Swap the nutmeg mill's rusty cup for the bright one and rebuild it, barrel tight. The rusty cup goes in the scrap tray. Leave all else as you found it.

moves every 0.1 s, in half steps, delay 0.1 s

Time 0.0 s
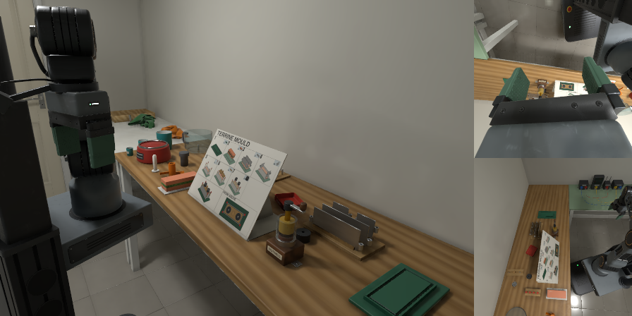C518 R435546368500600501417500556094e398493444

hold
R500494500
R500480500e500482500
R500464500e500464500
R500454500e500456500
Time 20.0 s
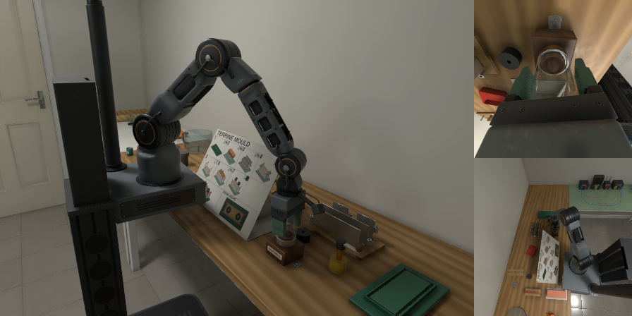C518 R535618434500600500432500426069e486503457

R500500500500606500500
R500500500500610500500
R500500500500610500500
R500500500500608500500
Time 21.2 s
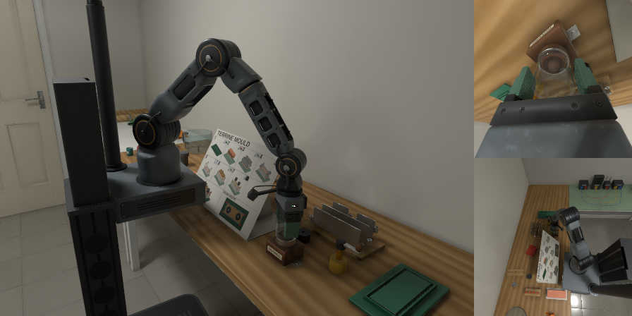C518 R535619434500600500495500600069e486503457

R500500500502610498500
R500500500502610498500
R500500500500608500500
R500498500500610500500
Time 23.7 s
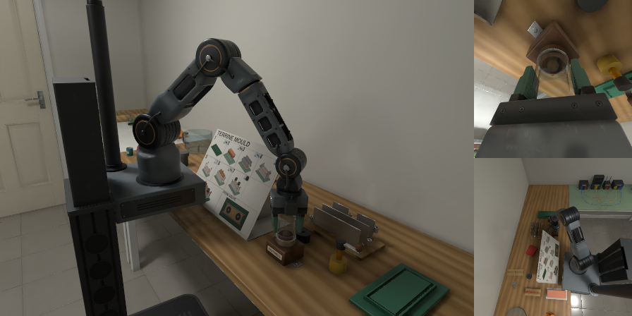C518 R535618434500600500600500508057e486503457

R500498500500392500500
R500498500498390500500
R500498500498390500500
R500498500498392500500
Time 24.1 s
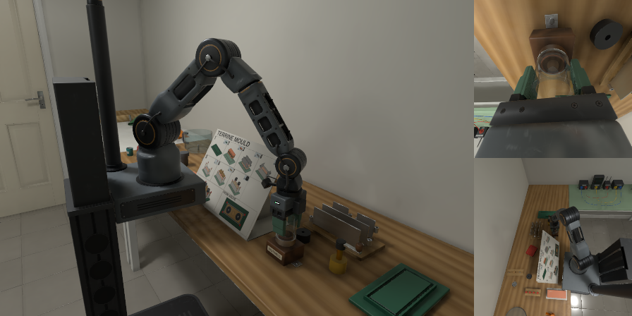C518 R535618434500600500566500575057e486502457

R500498500498390500500
R500498500498392500500
R500498498498390500500
R500498498498390500500
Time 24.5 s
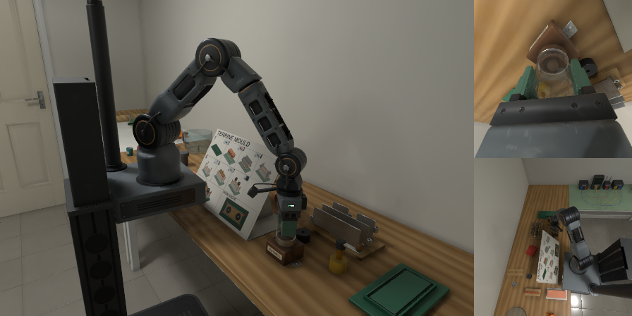C518 R535618434500600501491499600057e486502457

R500498498498392500500
R500498500498390500500
R500498500498390500500
R500498500498390498500
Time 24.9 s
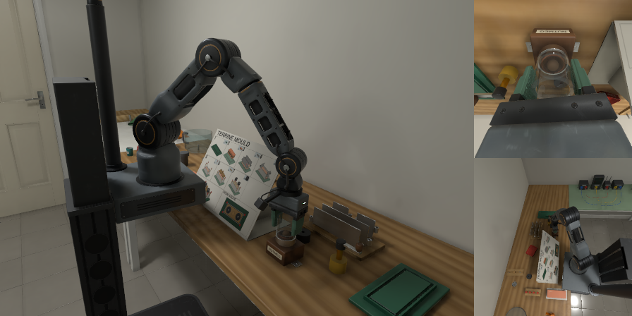C518 R535618434499600501422499562057e486502457

R500498498498392498500
R500498498498392498500
R500498498498390498500
R500498498498394498500
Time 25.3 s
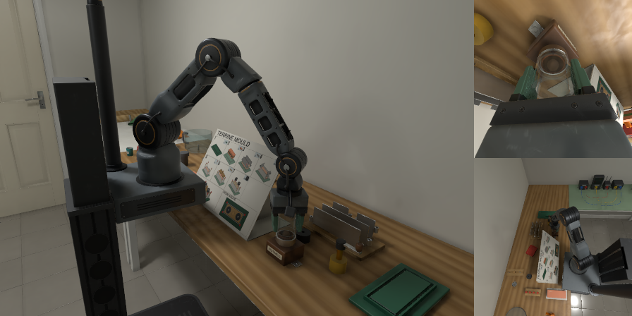C518 R535618434499600501401499485057e486502457

R500498500498414498500
R500498500498438498500
R500496500500464500500
R500492500500488500500
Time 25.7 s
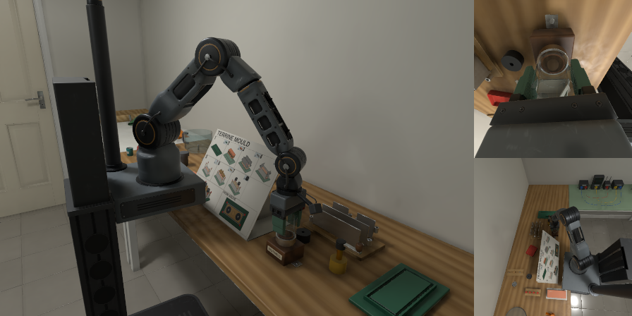C518 R535618434500600500430500429057e486502457

hold
hold
hold
hold
hold
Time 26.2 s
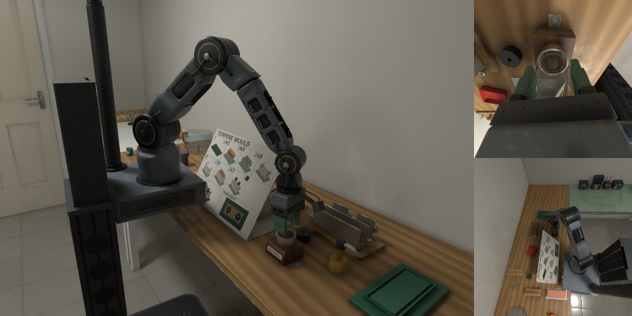C518 R535617434500600500434500425057e485501457

R500476500
R500452500
R500436498
R498434488
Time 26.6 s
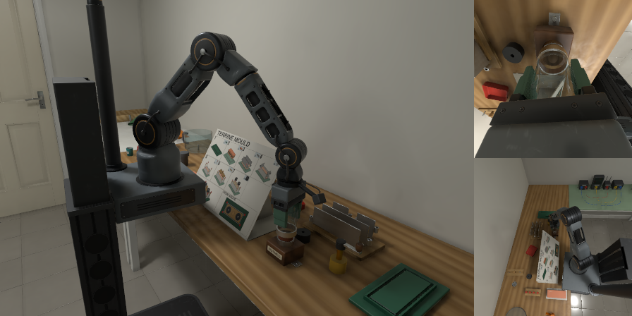C518 R535610434500600500434500425057e483499458

R501448458500508500500
R499472428500516500500
R499496408500520502500
R499506398500520500500
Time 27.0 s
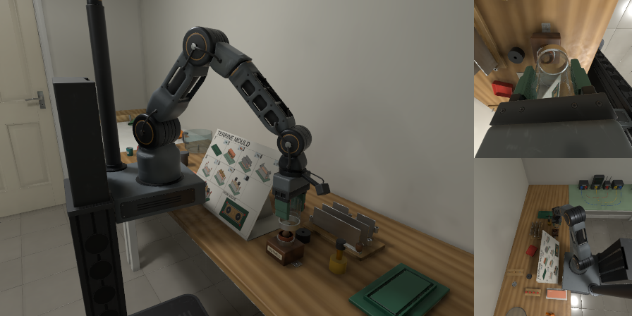C518 R535601423500600500428500430057e478496457

R499514398500520500500
R499522404498520500500
R501544418498518500500
R501566436500514500500
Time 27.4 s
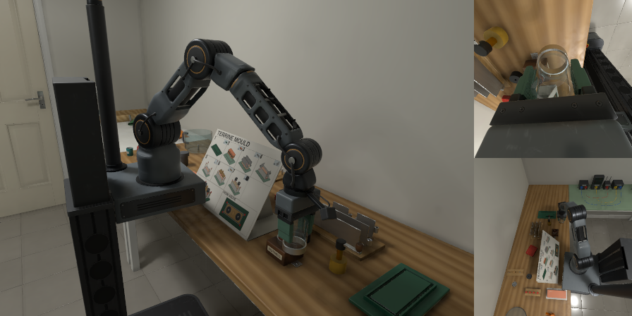C518 R535605402500600500419500442057e480504446

R500584464
R500586486
R500568500
R502546502
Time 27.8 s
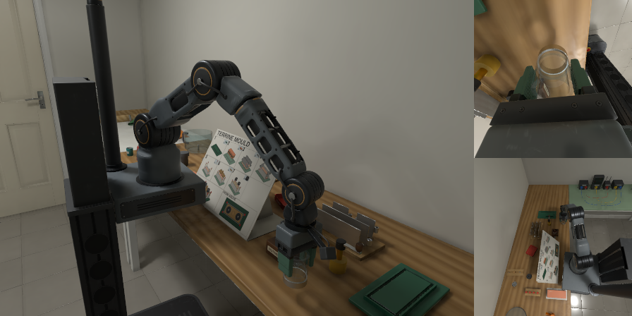C518 R535622395500600501416500446057e485516437

R502522502
R500508500
hold
hold
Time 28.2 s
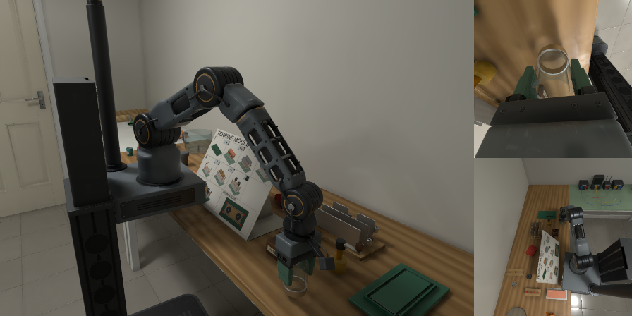C518 R535627395500600500416500445057e487519436

R500508502
R500518502
R500520500
R500514500
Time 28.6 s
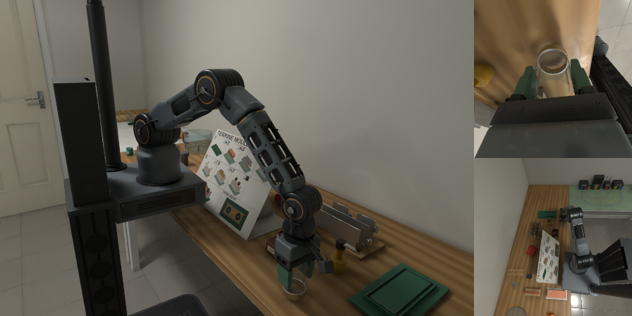C518 R535629395500600500416500445057e488521435

R500506500
R500502500
hold
hold
R500500500500500500517
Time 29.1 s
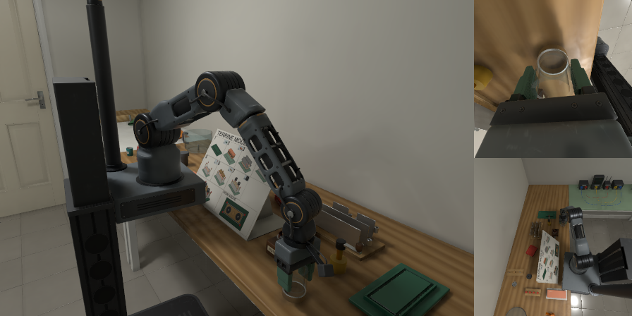C518 R535631395500600500416500445057e488522435

hold
hold
hold
hold
hold
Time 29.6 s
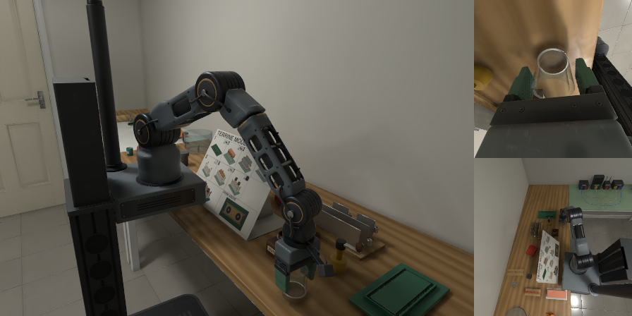C518 R535631395500600500416500445074e488522435

hold
hold
R500478500
R500454500
R498430502
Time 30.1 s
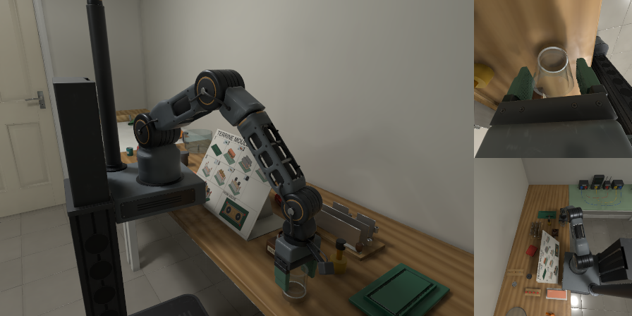C518 R535628395500600500416500445074e488521435

R498420506500500500486
R500424526500496500500
R501440550500492500500
R501468574500490500500
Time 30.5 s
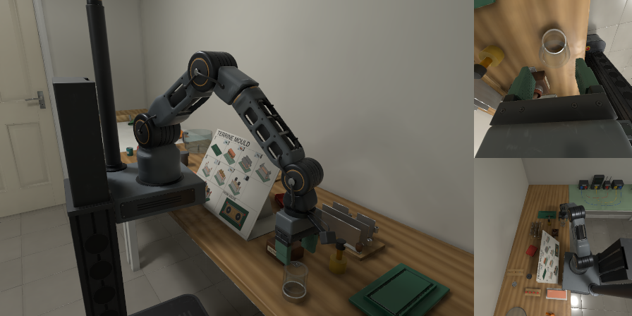C518 R535612399500600500417500444067e483511440

R501490592500488500500
R503500598500486500500
R503500596500486500500
R501500592500488500500
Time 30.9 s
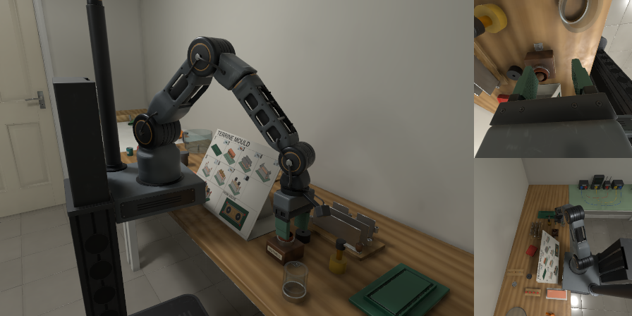C518 R535609418501600499423500436060e482502450

R499502582502488500500
R499510558502490502500
R502518532500494500500
R500516512500496500500
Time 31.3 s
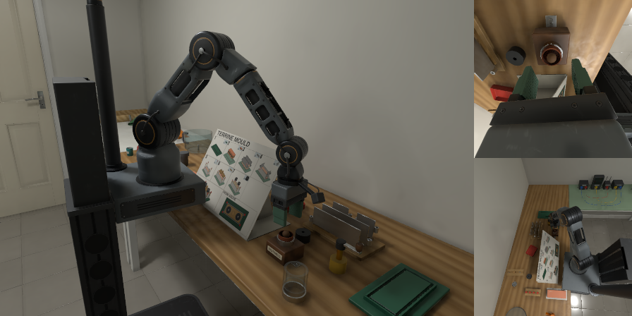C518 R535610433500600500428500430060e482498458

R500504502
hold
hold
hold
R500520500
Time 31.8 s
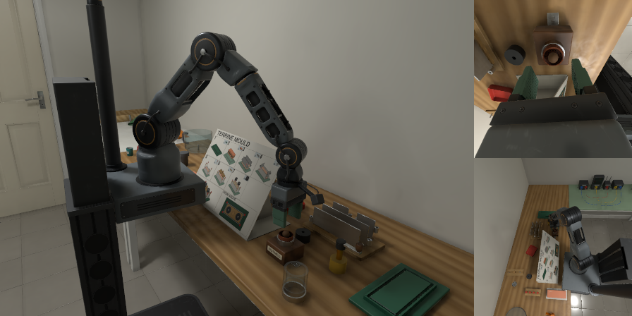C518 R535612434500600500429500430060e483499458

R500540500
R500548498
R502544500
R500534502
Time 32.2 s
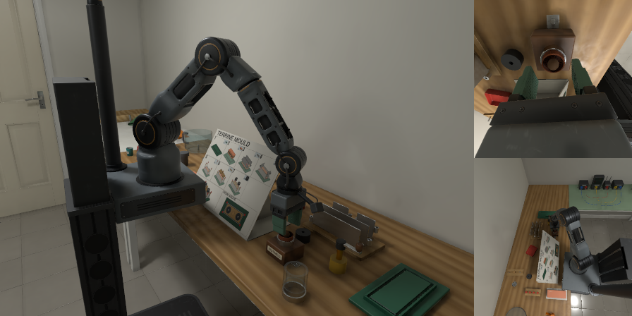C518 R535618434500600500429500430060e486502457

R500524502
R500512500
hold
R500500498
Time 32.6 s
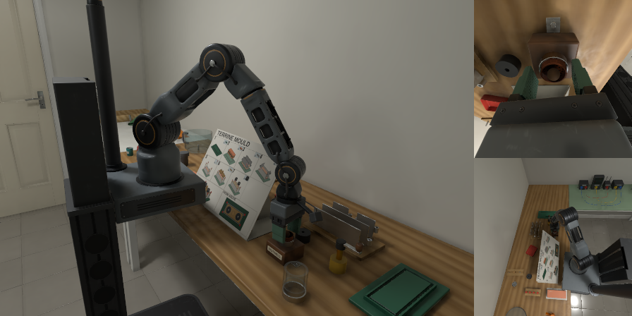C518 R535624434500600500429500430060e489506456

R500500498500500500460
R500500500500500500460
R500500500500500500460
hold
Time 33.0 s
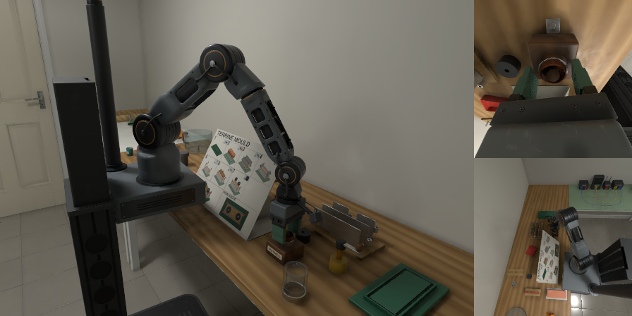C518 R535624434500600500429500430057e489506455

R500498500500500500460
R500498500500500500460
R500500500500500500490
R500500500500500500490
R500500500500500500490
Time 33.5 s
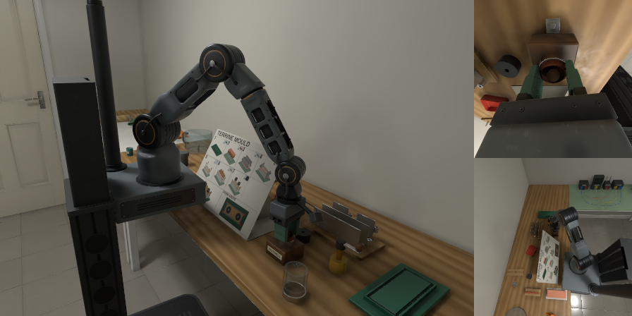C518 R535624434500600500429500430041e489506455

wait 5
R500476500
R502450502
R514430510500498500500
R530430520500496500500
